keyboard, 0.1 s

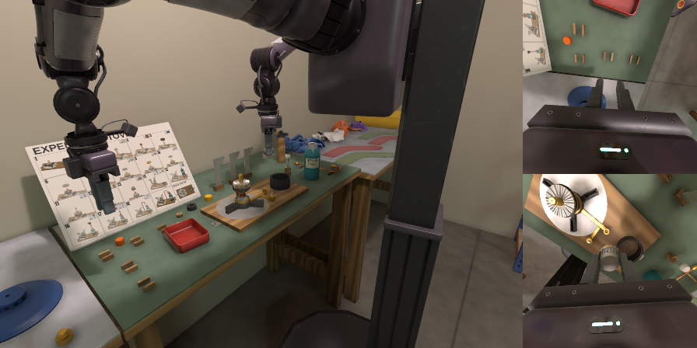R 16 257 881, 0 100 0, -4 0 100, 33. L -335 253 497, 0 100 0, 78 0 -63, 22. Base. Camera 434, -1 36 93, 100 4 0

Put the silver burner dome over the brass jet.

R> a17 s16 q4 x33
